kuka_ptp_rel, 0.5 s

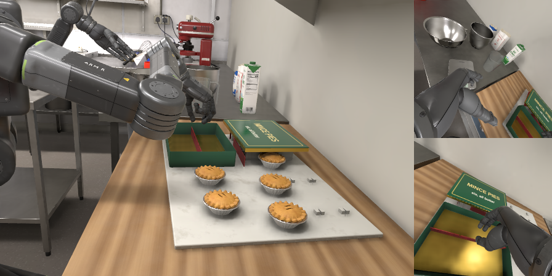R joints 68 29 -66 106 34 -102 93, 523 -109 113, 8 14 -99, 87 -50 0, 18, tips 15 30 125, 24 63 125, 6 64 126, -10 41 65, -22 39 59. L joints 19 54 23 133 65 -94 101, 412 322 275, 47 -70 -53, -67 -68 29, 96, tips 15 12 123, 21 -106 124, 4 -106 125, -13 -107 122, -28 -104 102. Torso joints 318. Base. Camera 78 -942 375, 47 82 -33, 88 -48 7

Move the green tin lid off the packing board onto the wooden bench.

R: PTP_REL {A1 0.23, A2 -1.13, A3 -0.31, A4 -0.78, A5 -0.02, A6 0.74, A7 -1.11}
SET_base({forward 1.8, left 4.7, turn_left -1.43})
